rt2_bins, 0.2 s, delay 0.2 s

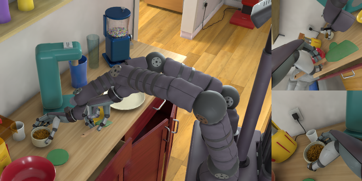R 848 77 48, 44 69 -58, 84 -53 0, 80, tips 15 -4 140, 21 91 140, 4 91 140, -13 90 136, -27 90 121. L 569 151 240, 11 41 -90, -99 14 -6, 11, tips 15 -24 140, 23 -50 141, 6 -51 140, -9 -37 58, -23 -35 52. Camera 217 1161 1246, 15 -78 -61, -97 -22 4

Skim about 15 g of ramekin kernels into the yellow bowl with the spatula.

0 111 116 138 128 129 146 110 128 125 129 128 130 128 128 129 128 128 128 128 128 128 128 130 125 128 129 128 128 255 128 128 128 128 128 128 128 128 128 128 128 128 128 128 128
